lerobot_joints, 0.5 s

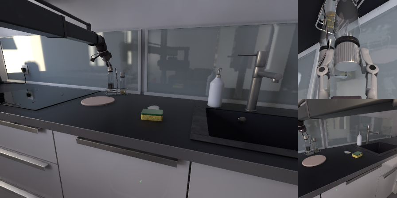R joints -14 297 283 -16 -76 50, 1136 221 1111, 30 -20 -93, 56 83 0, 32. Torso joints 794. Camera 212 -385 1174, 92 31 -26, 32 -95 2
{"j1.pos": -14.2, "j2.pos": 297.0, "j3.pos": 283.0, "j4.pos": -15.8, "j5.pos": -76.0, "j6.pos": 50.1, "grip.pos": 45, "t1.pos": 793.8}

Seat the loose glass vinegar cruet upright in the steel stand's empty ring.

{"j1.pos": -14.2, "j2.pos": 297.0, "j3.pos": 283.0, "j4.pos": -15.9, "j5.pos": -76.0, "j6.pos": 50.2, "grip.pos": 0, "t1.pos": 756.8}
